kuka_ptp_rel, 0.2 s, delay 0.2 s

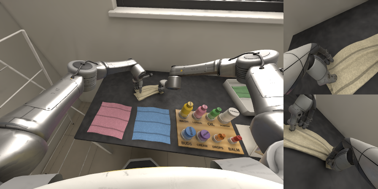R joints 71 50 -97 87 -138 38 -105, 664 -202 30, 0 0 -100, 99 14 0, 0, tips 19 53 131, 24 60 136, 6 62 136, -11 55 132. L joints 77 14 -92 45 -107 58 -110, 697 -28 27, -29 -8 -95, -92 -24 30, 42, tips 14 -23 134, 25 -81 136, 7 -81 136, -11 -79 132. Torso joints 802. Base. Head -4 52. Camera 132 -7 693, 61 -4 -79, -7 -100 0

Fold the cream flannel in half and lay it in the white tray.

L: PTP_REL {A1 0.05, A2 0.29, A3 -0.18, A4 0.86, A5 -0.08, A6 0.37, A7 1.28}
L: GRIP(40.4)
L: SET_index({index_x -0.3, index_y 2.0, index_z -0.1})
L: SET_middle({middle_x 0.4, middle_y 1.3, middle_z -0.2})
